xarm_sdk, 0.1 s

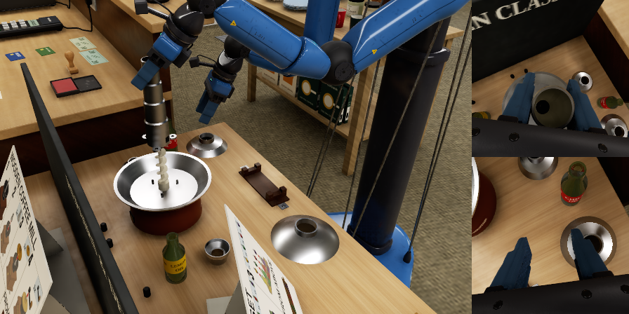R 487 -254 164, 42 -18 -89, -39 -92 0, 53. L 716 -115 387, 48 -43 -76, -66 -75 0, 40. Base. Camera 1050 693 769, -48 -67 -57, -81 58 1
right.set_servo_cartesian([486.7, -254.1, 163.6, 180.0, -27.2, -22.8])
right.set_gripper_position(475)
left.set_servo_cartesian([715.9, -115.2, 387.5, -179.8, -40.1, -41.8])
left.set_gripper_position(362)
base.move(0.0, 0.0, 0.0)

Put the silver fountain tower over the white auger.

right.set_servo_cartesian([486.3, -254.0, 163.9, 180.0, -27.2, -22.8])
left.set_servo_cartesian([715.5, -114.6, 350.1, -179.9, -40.0, -41.7])
left.set_gripper_position(272)
base.move(0.2, 0.1, 0.0)
